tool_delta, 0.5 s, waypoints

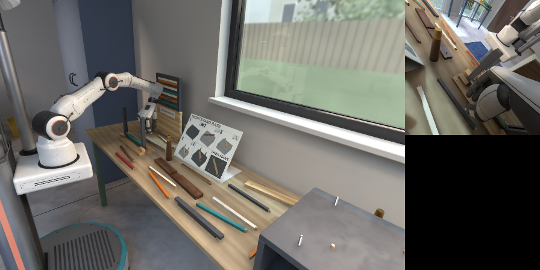R -333 588 1476, 6 99 11, -42 12 -90, 16, tips 21 48 177, 34 85 178, 9 85 178, -14 57 94, -30 55 84. Base. Camera 1461, 2 38 93, 100 -5 0

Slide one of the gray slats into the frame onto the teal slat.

R532504523501504540499t500500500i500500500m500500500r500500500l500500500 B500500500
